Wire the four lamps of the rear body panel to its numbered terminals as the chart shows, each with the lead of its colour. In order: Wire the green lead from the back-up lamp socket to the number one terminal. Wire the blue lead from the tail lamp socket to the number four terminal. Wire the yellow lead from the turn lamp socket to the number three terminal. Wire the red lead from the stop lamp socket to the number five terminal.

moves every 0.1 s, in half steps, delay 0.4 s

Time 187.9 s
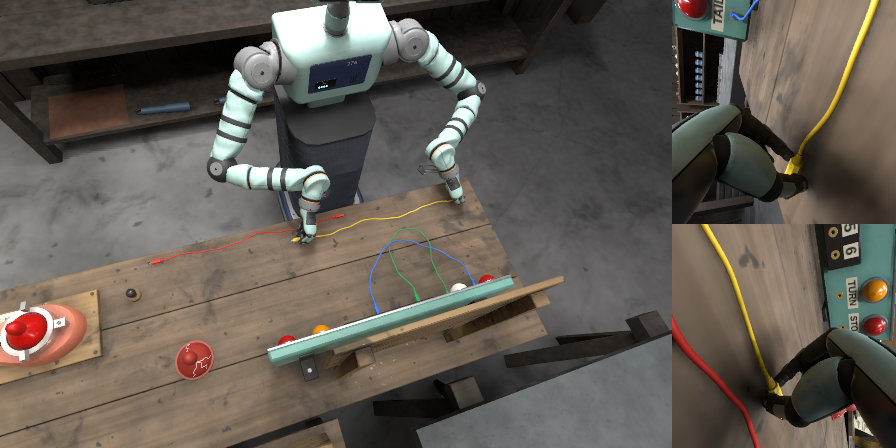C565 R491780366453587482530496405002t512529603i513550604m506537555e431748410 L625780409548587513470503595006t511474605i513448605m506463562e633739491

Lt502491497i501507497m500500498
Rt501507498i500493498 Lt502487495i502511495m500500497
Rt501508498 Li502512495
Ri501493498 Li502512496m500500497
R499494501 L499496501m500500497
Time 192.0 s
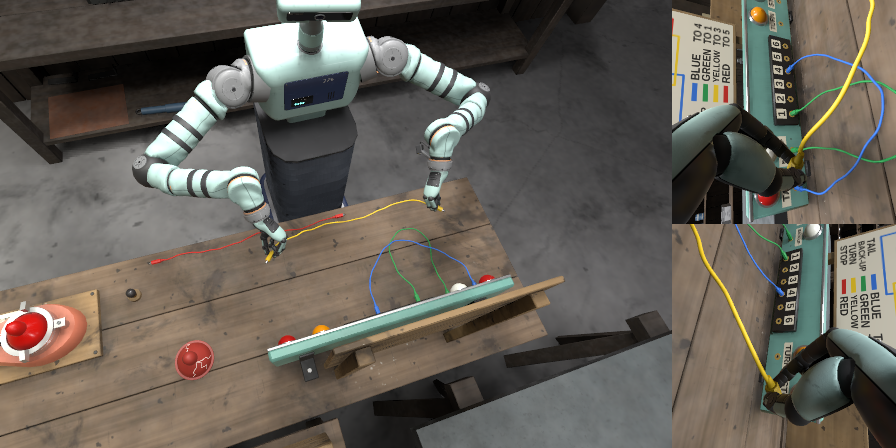C565 R469737332480587454592500461002t512530603i513550604m506538553e387719379 L585737373544586475548500588001t512471605i513450605m506463555e617718458

B513475500
B507487500
hold
hold
hold
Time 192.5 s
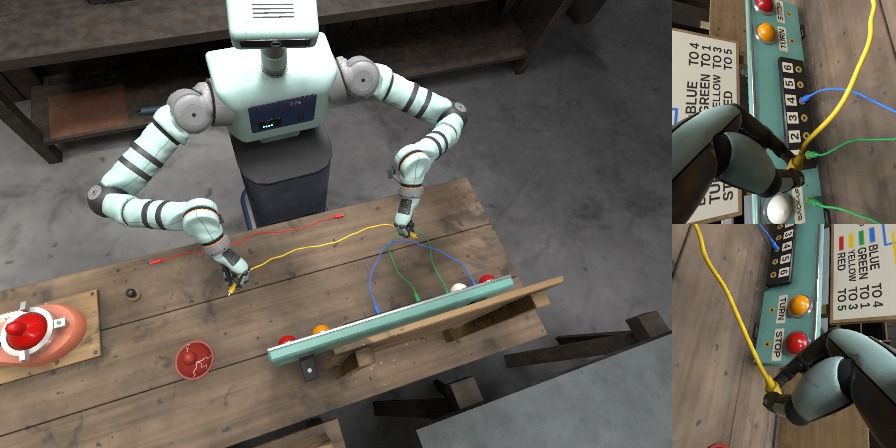C565 R450737313481587454592500461002t512530603i513550604m506538553e370719361 L565737353545586476548500588001t510471605i513451605m506463555e600718441

Lt502494498
L496498496
hold
hold
hold
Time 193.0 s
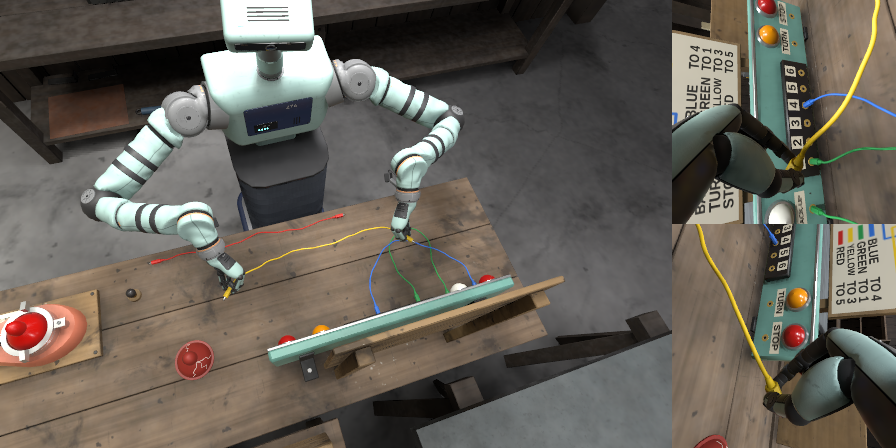C565 R450736312480586454592500461002t512530603i513550604m506538553e369719360 L565737353544586475548501588001t510471605i513451605m506463555e599718439

hold
hold
hold
R523502500500494500500 L494502489500506500500
R551508499500486500500 L490508476500514500500
